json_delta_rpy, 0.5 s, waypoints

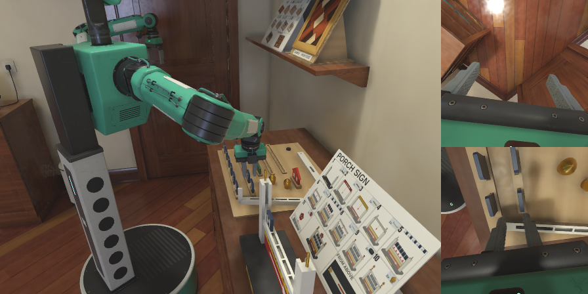R 330 -474 115, 7 11 -99, 82 -57 -1, 28. L 478 375 433, 0 0 -100, 0 100 0, 110. Base. Camera -369 -1130 705, 58 68 -44, 74 -67 -5

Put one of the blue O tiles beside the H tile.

{"right": {"position": {"x": 21.4, "y": 8.6, "z": -18.2}, "rotation": {"roll": 0.2, "pitch": -0.7, "yaw": 0.0}}, "left": {"position": {"x": -0.9, "y": 0.0, "z": 0.7}, "rotation": {"roll": 0.0, "pitch": -0.1, "yaw": 0.0}}, "base": {"forward": 0.5, "left": 0.6, "turn_left": 0.0}}
